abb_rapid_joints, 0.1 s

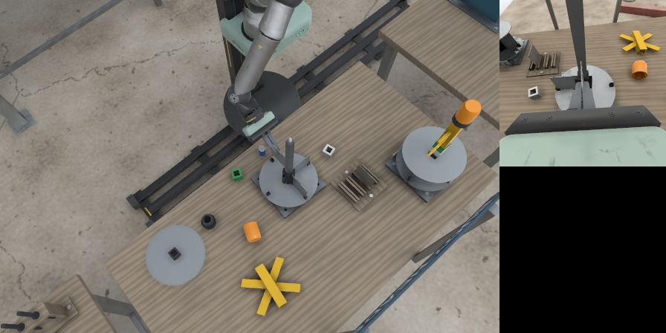R joints 16 41 -41 124 -62 -64 -142, 488 -324 877, 83 -3 -56, -3 -100 0, 1. Torso joints 469. Base. Camera 959 -723 2178, -34 21 -92, 64 76 -7
MoveAbsJ [16.0,40.7,-40.8,124.2,-61.8,-63.6,-142.2], vmax, fine, tool0;
g_MoveTo 1.0;
Set_torso [469.4];
Set_base [0.0,0.0,0.0];

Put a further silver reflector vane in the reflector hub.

MoveAbsJ [17.0,44.0,-39.4,123.8,-59.1,-65.1,-144.4], vmax, fine, tool0;
g_MoveTo 0.0;
